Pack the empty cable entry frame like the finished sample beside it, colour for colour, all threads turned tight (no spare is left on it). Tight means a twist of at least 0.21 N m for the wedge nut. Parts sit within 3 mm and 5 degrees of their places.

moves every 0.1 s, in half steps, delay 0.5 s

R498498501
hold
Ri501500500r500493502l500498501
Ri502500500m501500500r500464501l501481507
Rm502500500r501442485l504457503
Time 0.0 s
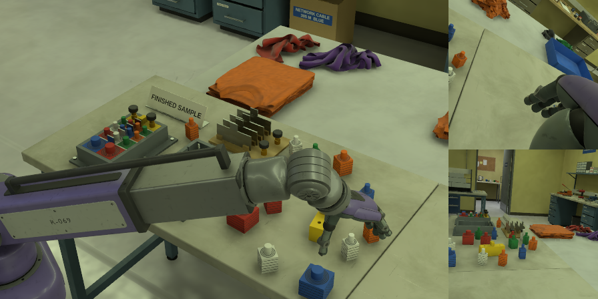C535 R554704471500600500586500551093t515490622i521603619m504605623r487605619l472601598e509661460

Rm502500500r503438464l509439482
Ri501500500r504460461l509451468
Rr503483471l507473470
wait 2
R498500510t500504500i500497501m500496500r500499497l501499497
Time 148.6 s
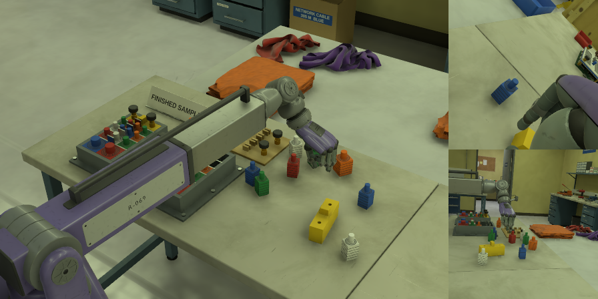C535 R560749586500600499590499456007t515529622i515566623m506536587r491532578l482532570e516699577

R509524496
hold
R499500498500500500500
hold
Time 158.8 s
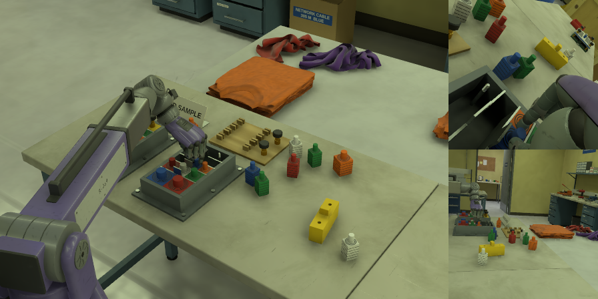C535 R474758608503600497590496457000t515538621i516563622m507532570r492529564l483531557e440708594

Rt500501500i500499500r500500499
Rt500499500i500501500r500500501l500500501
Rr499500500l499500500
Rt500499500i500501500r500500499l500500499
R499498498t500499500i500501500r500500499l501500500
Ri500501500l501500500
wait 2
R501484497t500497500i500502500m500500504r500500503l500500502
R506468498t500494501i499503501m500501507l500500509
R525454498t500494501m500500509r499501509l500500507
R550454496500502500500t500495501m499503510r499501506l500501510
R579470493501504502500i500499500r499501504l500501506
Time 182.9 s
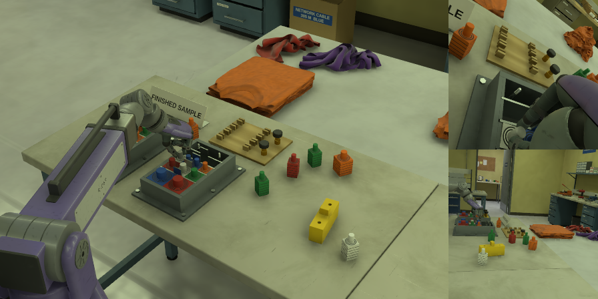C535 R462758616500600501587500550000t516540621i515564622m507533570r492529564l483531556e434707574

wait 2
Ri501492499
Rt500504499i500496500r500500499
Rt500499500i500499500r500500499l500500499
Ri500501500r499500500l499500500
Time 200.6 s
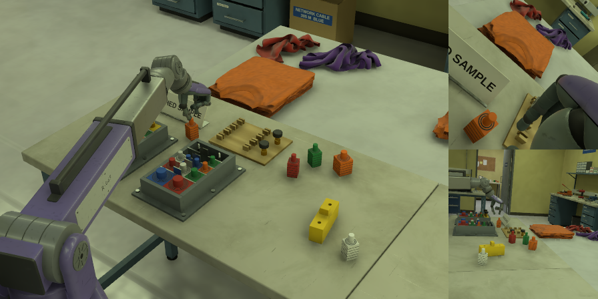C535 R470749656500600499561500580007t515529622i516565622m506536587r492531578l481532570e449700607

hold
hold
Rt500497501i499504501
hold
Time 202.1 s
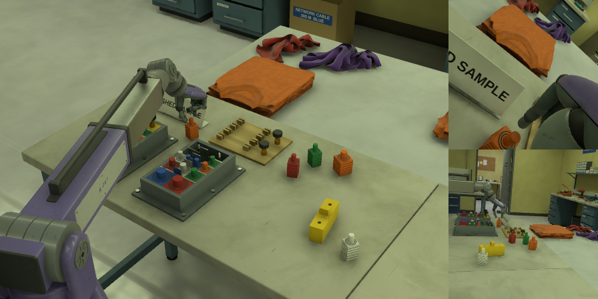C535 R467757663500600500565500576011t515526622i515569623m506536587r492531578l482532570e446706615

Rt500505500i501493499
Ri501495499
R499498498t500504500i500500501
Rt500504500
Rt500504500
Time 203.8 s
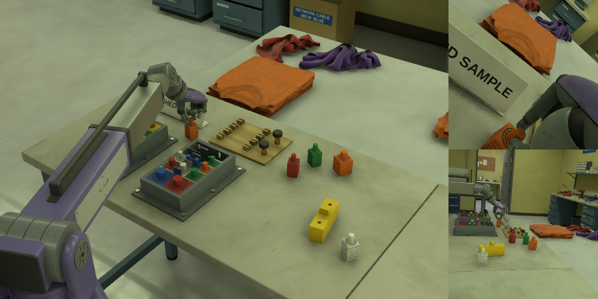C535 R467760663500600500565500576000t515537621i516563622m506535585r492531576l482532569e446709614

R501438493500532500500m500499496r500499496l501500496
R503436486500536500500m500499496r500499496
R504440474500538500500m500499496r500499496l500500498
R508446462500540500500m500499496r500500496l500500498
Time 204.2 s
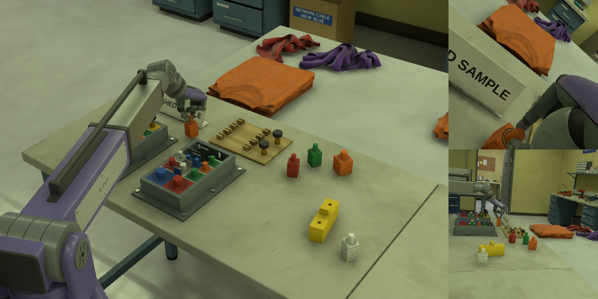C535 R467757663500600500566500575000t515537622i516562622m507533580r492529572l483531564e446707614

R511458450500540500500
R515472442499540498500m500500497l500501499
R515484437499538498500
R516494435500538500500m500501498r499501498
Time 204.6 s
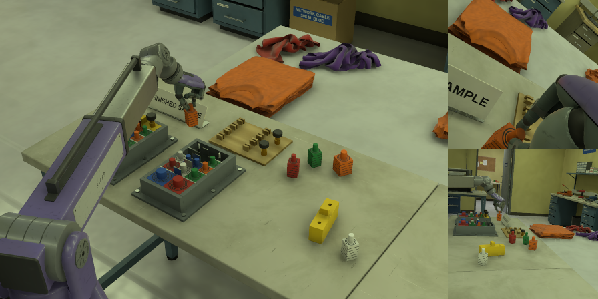C535 R467745661500600500581500559000t515538622i516562622m507532576r492528568l484530559e443697616

R517498432498540501500
R517498432498540501500
R516498435498540501500
R516500435500538500500
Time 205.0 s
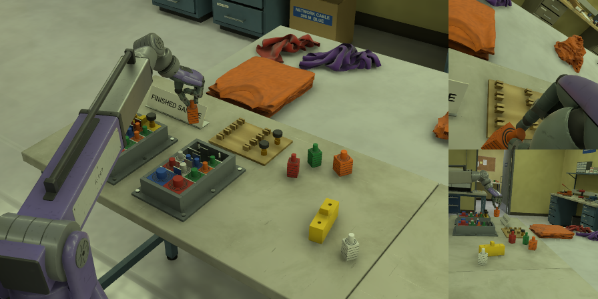C535 R470738651500600501594500534000t515538622i516562622m507532572r492528565l483531557e440690613

R516500435497540499500
R515498433497540499500
R516498435498538501500
R515498437500536500500
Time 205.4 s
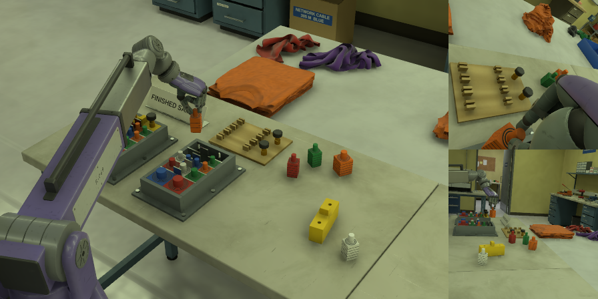C535 R473737638500600501600500507000t515538622i516562622m507533571r492529565l483531557e440690608

R513500449500530500500
R511502463498522501500
R505502476498512501500
R502500488
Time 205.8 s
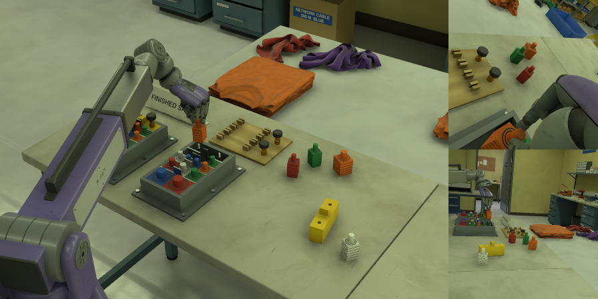C535 R476737625500600501598500479000t515538622i516562622m507533571r492529565l483531557e441690603

hold
hold
R501498497500504500500
R505500496500510500500
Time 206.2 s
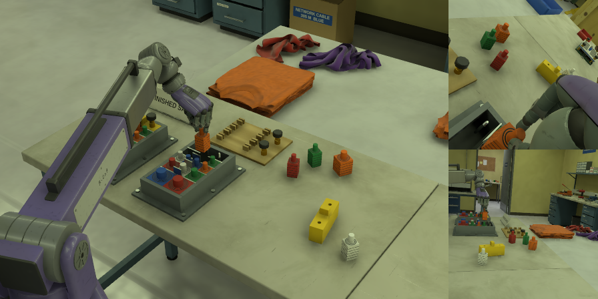C535 R478738616500600501592500461000t515538622i516562622m507533571r492529565l483531557e444690598

R505500496501512502500
R503500497
R501502497
R501506497
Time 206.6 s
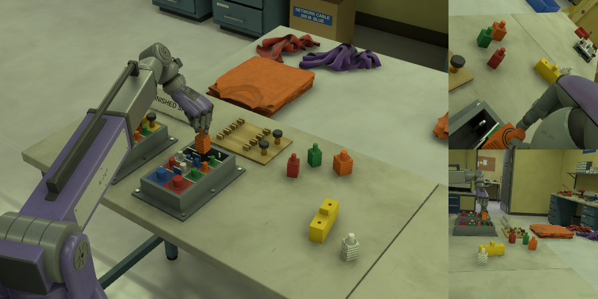C535 R478738615500600500592500460000t515538622i516562622m507533571r492529565l483531557e445690598

R501510497
R499510498
R499510498
R499510498
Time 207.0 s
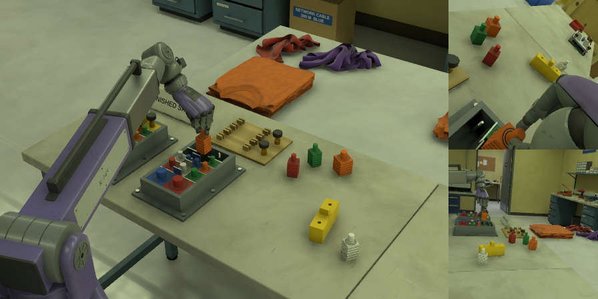C535 R479738615500600501589501455000t515538622i516562622m507533571r492529565l483531557e446690599

R501510497
R501508497
R501508497
R499510498
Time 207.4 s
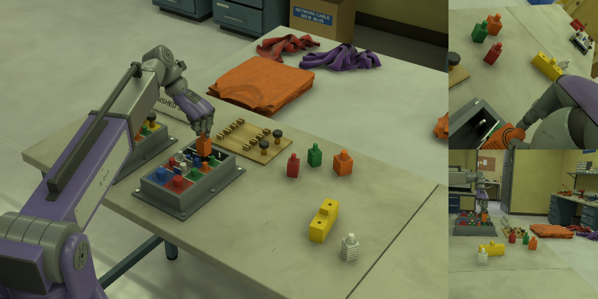C535 R479741615500600501589501455000t515538622i516562622m507533571r492529565l483531557e446692599

R499510498
R499508498
R501508497
R501510497
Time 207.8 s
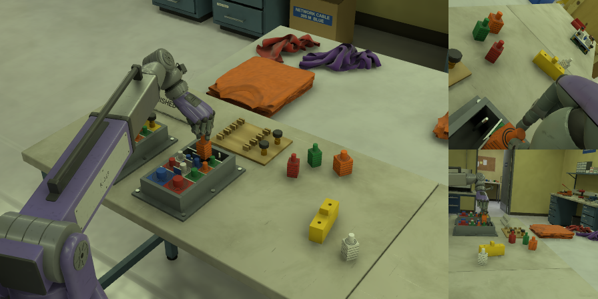C535 R479743615500600501589501455000t515538622i516562622m507533571r492529565l483531557e446694599

R501510497
R499510498
R499508498
R499508498
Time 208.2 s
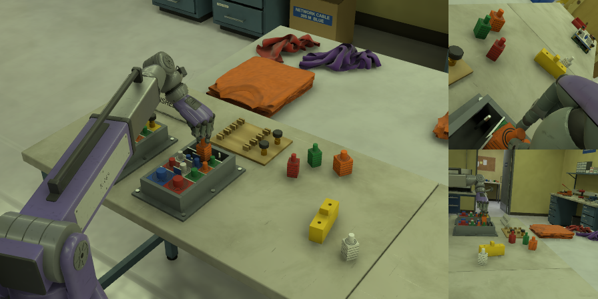C535 R479745615500600501589501455000t515538622i516562622m507533571r492529565l483531557e446696599

R501508497
R501510497
R501510497
R499510498
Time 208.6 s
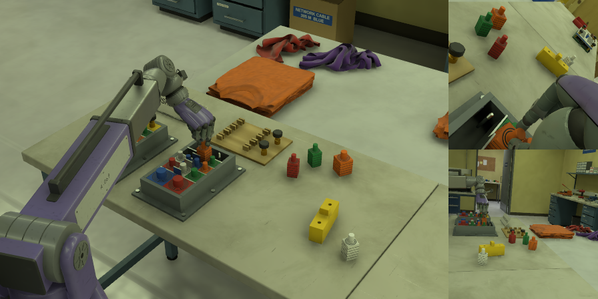C535 R479748615500600501589501455000t515538622i516562622m507533571r492529565l483531557e446698599

R499510498499500498500
R499510498
R501508497
R501508497
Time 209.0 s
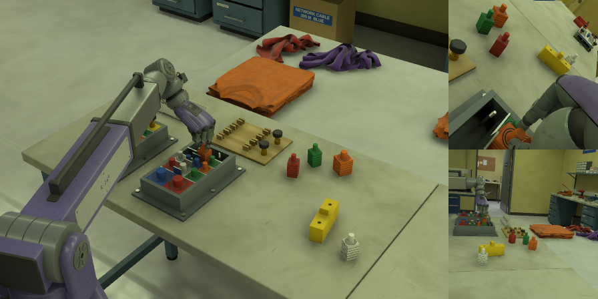C535 R479750615500600501589501455000t515538622i516562622m507533571r492529565l483531557e446700599

R501508497
R499510498
R499510498499500498500
R498510496
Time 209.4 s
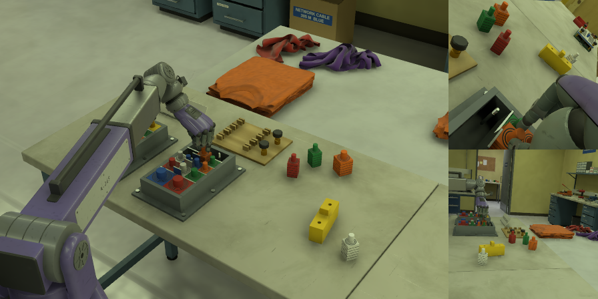C535 R479753615500600500589500455000t515538622i516562622m507533571r492529565l483531557e446703600

R500510496
R501508497
R501508497
R499506498t502508497m500500499r500500498
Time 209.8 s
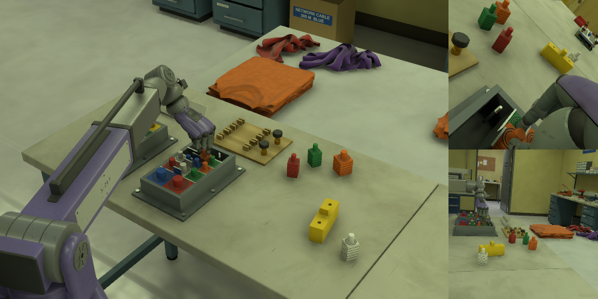C535 R479755615500600500589500455000t515538622i516562622m507533571r492529565l483531557e446705600

R499504498
R499498498
hold
hold
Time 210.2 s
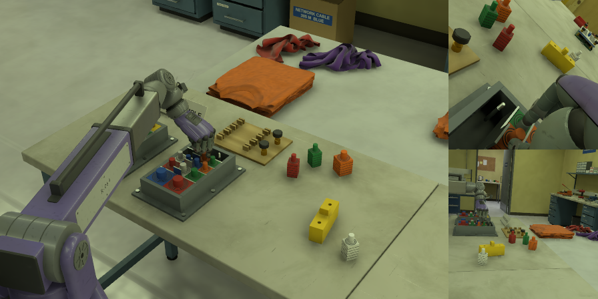C535 R479758615501600500589499455000t515538622i516562622m507533571r492529565l483531557e445707600

hold
hold
hold
Rt501504499i501495499r500500499
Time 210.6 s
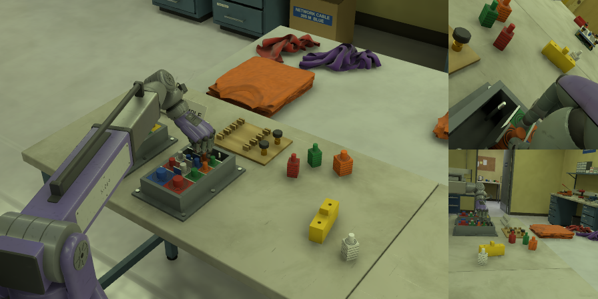C535 R479758615501600500589499455000t516538621i516562622m507533570r492529564l483531557e445707600

Rt500501500i500499500r500500499
Rt500499500i500501500r499500500
Rr499500500
Rt500499500i500501500r500500499
Rt500499500i500501500r500500499
Rt500497500i500503500
Ri500502500
Rt500497500i500502500m500500503r500500503l500500502
Rt500495500m500501508r500500505l500500505
Rt500495500m500500509r500502509l500500509
Rm500502510l500500505
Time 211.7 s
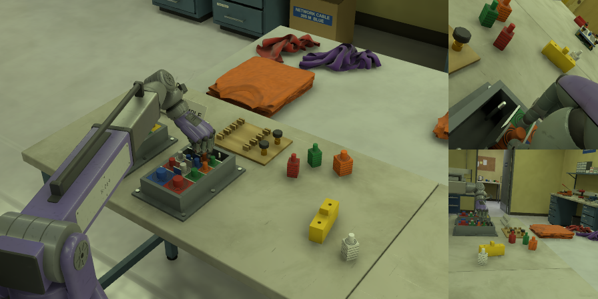C535 R479758615501600500589499455000t515536622i516565622m507533570r492529565l483531557e445707600

hold
Rm499502504r499501503l500501502
Rm499501502l500501504
Rr500500501
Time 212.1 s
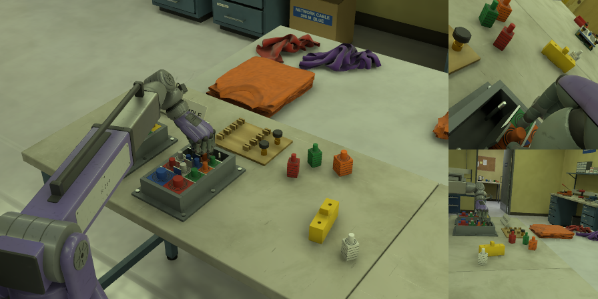C535 R479758615501600500589499455003t515532622i516567622m507533575r492529568l482531560e445707600

R502486499
R502470499
R521456498500494500500l500500501
R546452496501488502500i499500500m500501501r500500501l500500502
R578466495501482502500m500501502
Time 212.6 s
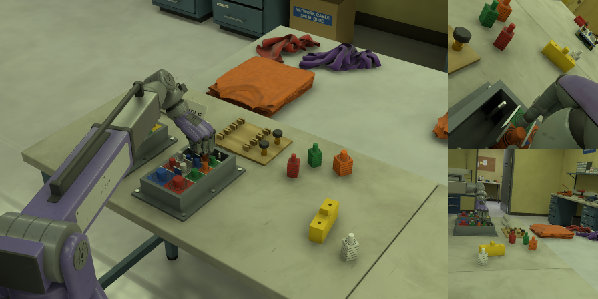C535 R479758615501600500589499455007t515529622i516567622m506535583r491531575l482532565e445707600

R599484498500476500500m500501503r500500501l500501502
R608496498500474500500r500500501l500501502
R610498499500474500500
R611498497502474499500
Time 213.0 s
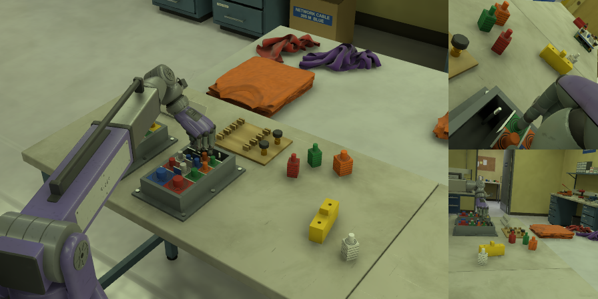C535 R480753615501600500590499456007t515529622i516567622m506535583r492531576l482532567e446703599

R611500497502474499500l500500501
R611500497502474499500
R610500499502474499500
R606502499502476499500
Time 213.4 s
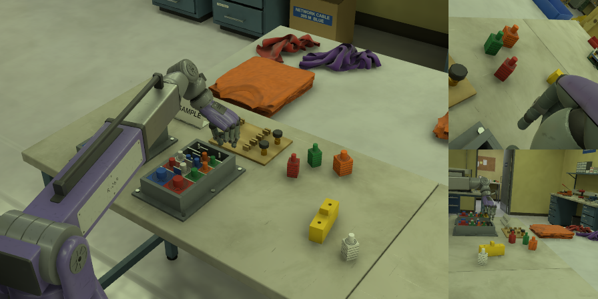C535 R498749615500600500595500470007t515529622i515567623m506536586r492531577l482532569e461699596

R596508497502478499500
R568518497501484497500
R533528497
R508524499
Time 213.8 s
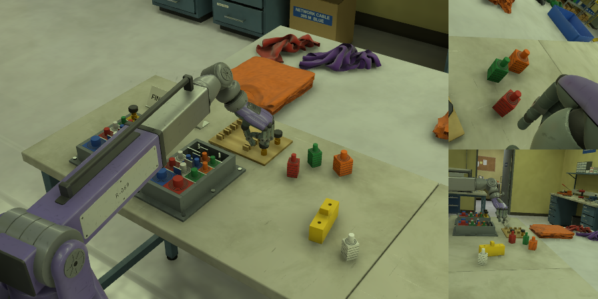C535 R521749614499600500599501488007t515529622i515567623m506536586r492531578l482532570e481699592

hold
hold
hold
R499510498
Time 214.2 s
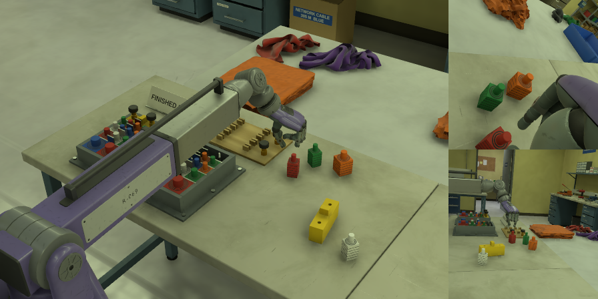C535 R540751614499600500600501503007t515529622i515567623m506536586r492531578l482532570e498701589

R498520496
R498526496
R498524496
R499514498
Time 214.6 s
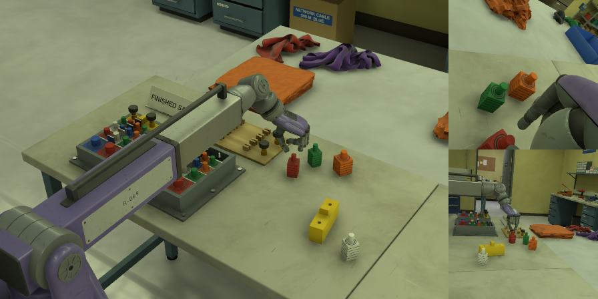C535 R541754614500600500600500503007t515529622i515567623m506536586r492531578l482532570e499704589

hold
hold
hold
Rt500503500
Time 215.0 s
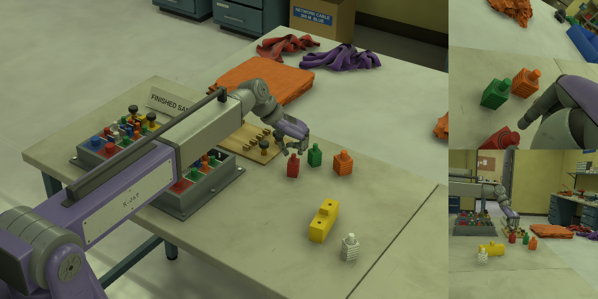C535 R541758614500600500600500503007t515529622i515567623m506536586r492531578l482532570e498707589

Rt500504500i500499500
hold
Rt500504500
Rt500503500i500499500
Rt500503500i500499500
Rt500503500i500498500
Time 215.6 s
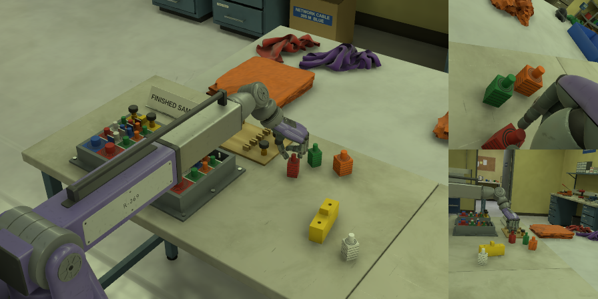C535 R541760614500600500600500503006t515530622i515567623m506536586r492531578l482532570e498709589

hold
Rt499503500i500498500
Rt500503500i501496499
Rt500499500i501495499
Rt500502499i500497500
Rt501507497i501494499m500499497r500500497l501500498
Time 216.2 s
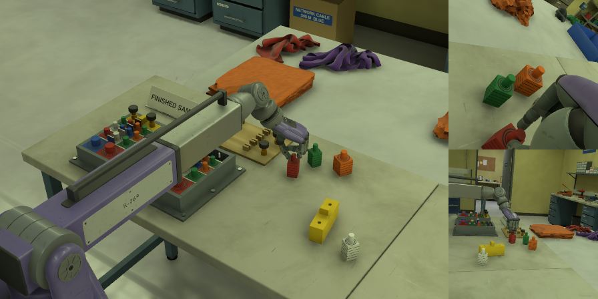C535 R541760614500600500600500503000t515536622i515565623m506536586r492531578l482532570e498709589

Rt501510496i501493499m500498496r500499496l502499496
Rm500498496r500499496
Rt501508497i501492498m501498496r500499496l501499496
R501488497i501492498m501498496r500499496l501499496
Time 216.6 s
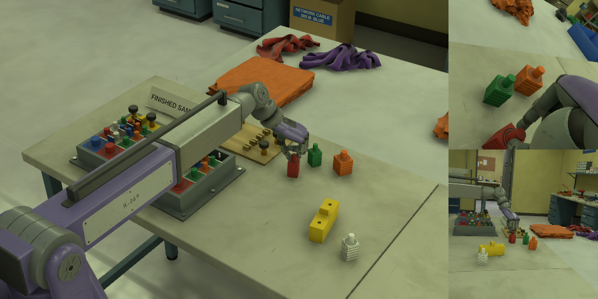C535 R541760614500600500600500503000t515537622i516563622m506536586r492531578l482532570e498709589

R501474497m501499496r500499496l501499496
R497450497500502500500m500499496r500499496l501500496
R492422497500508500500m500499496r500499496l501500496
R473410498500512500500m500499496r500499496
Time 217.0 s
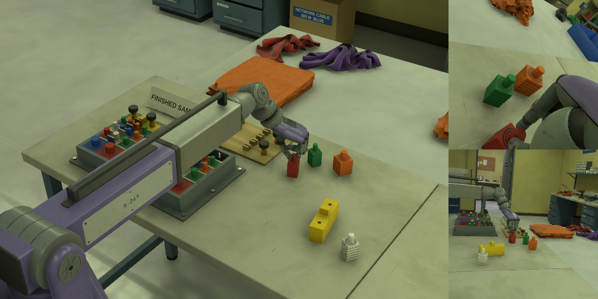C535 R541760614500600500600500503000t515538621i516562622m506534583r492530575l483531567e498709589

R449416502500514500500m500499496r500499496l500500497
R421436503500514500500m500499496r500500496
R402464504500516500500
R391486504501516502500m500500497r500500497
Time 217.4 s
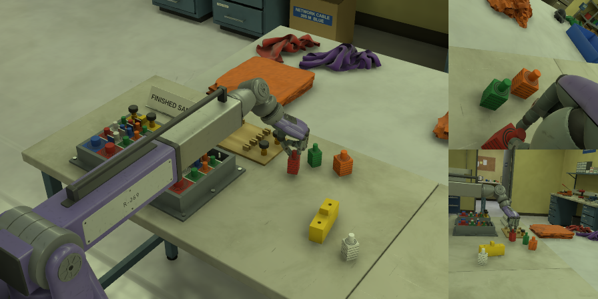C535 R541755614500600500600500503000t515538621i516562622m507533579r492529571l484530562e498705589

R389496503501514502500
R387498504498514501500
R387498504498516501500m500501498r500501498
R388500506500516500500
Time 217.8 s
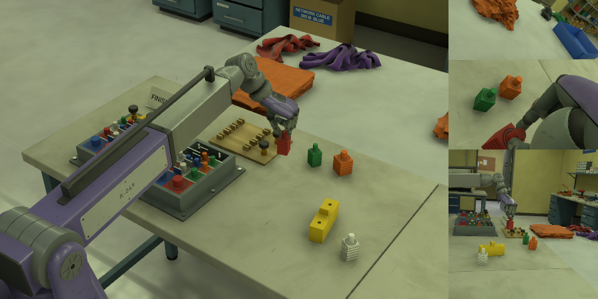C535 R532739615500600500600500494000t515538621i516562622m507532574r492528567l483531558e490691591

R388500506501514502500
R389500505499514503500
R394498505499514503500
R413500504500512500500
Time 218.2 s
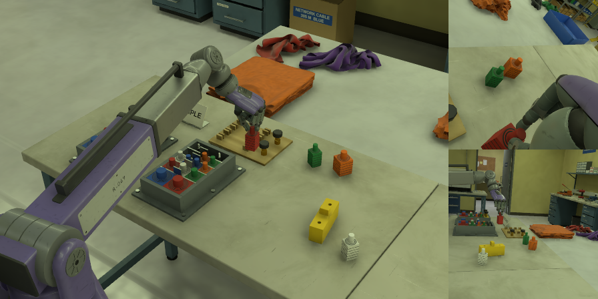C535 R509737616500600500599500483000t515538621i516562622m507532571r492528565l483531557e470690594

R438502502500508500500
R465502499499504503500
R485500500499502503500
hold
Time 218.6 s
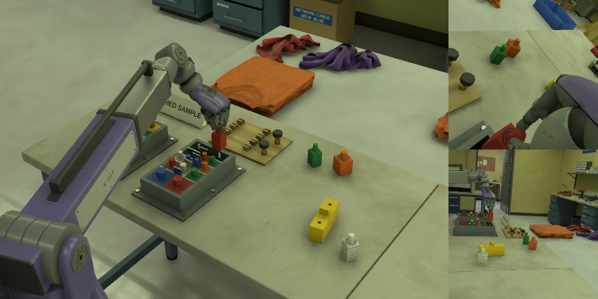C535 R487738618500600500596500473000t515538621i516562622m507533570r493529565l483531557e451690598

hold
hold
hold
R502500499497500499500
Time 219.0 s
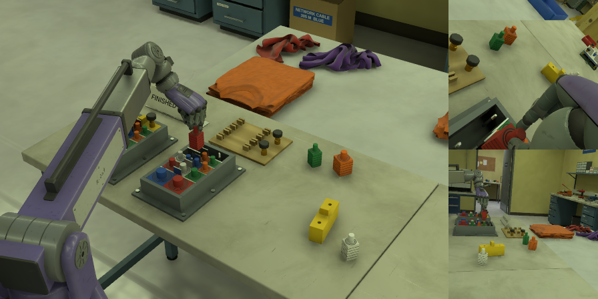C535 R473738619500600500594500467000t515538621i516562622m507533570r493529565l483531557e440690600

hold
R502502499
R501504497
R501506497
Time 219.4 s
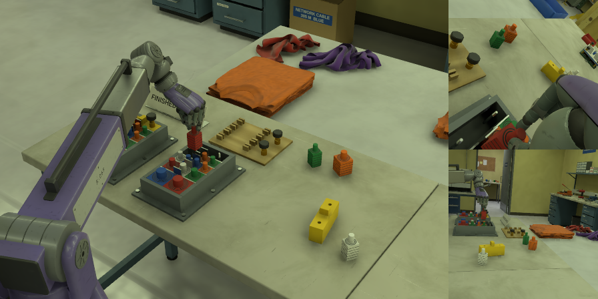C535 R472738619500600500594500467000t515538621i516562622m507533570r493529565l483531557e440690600

R501508497
R501510497
R499510498
R499510498
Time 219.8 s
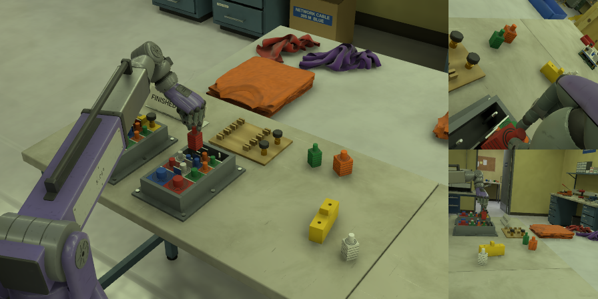C535 R473739620500600499594499467000t515538621i516562622m507533570r493529565l483531557e440691601

R499508498
R501508497
R501508497
R501510497
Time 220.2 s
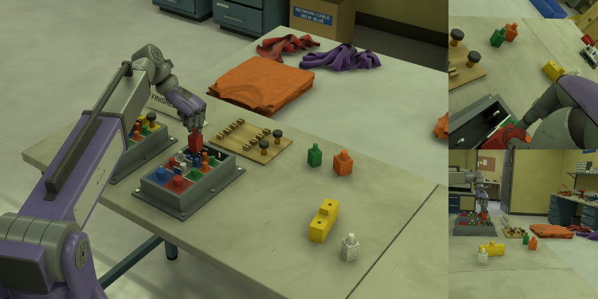C535 R473741619500600499594499467000t515538621i516562622m507533570r493529565l483531557e440693601

R499510498
R499510498
R499510498
R501510497
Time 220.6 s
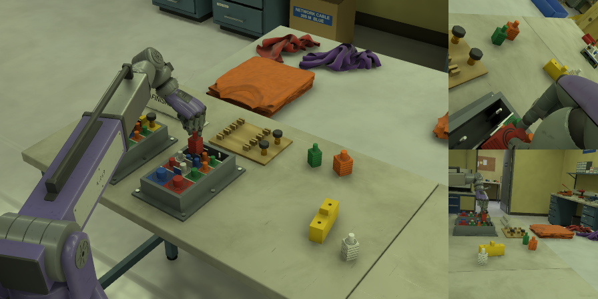C535 R473743620500600499594499467000t515538621i516562622m507533570r493529565l483531557e440695601

R501508497
R501508497
R499508498
R499510498
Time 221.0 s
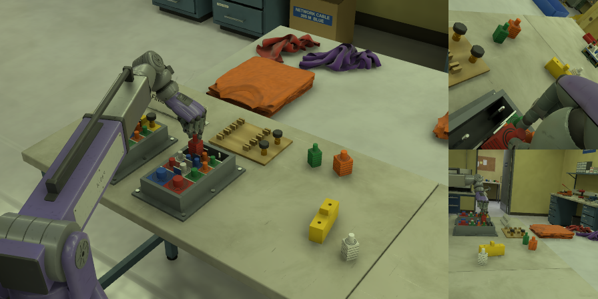C535 R473745620500600499594499467000t515538621i516562622m507533570r493529565l483531557e440697601

R499510498
R501510497499500498500
R501510497
R501510497
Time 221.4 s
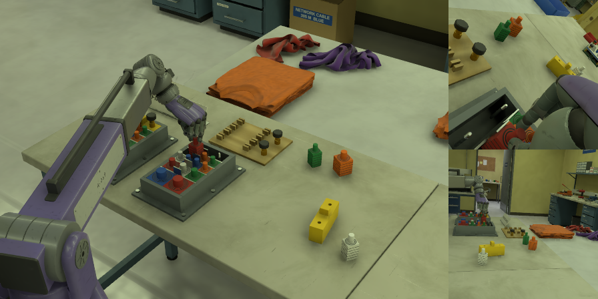C535 R473748620500600499594499467000t515538621i516562622m507533570r493529565l483531557e440699601

R499508498
R499508498
R499508498
R501510497499500498500
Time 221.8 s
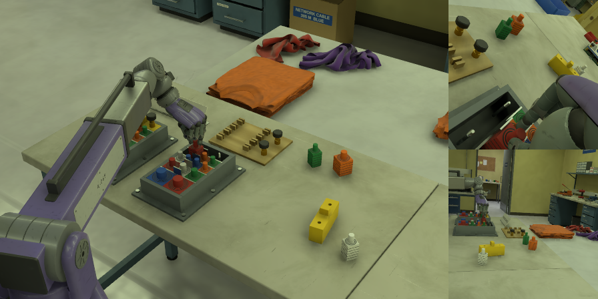C535 R473750620501600498594499466000t515538621i516562622m507533570r493529565l483531557e440701601

R501510497
R499510498
R499508498
R501508497
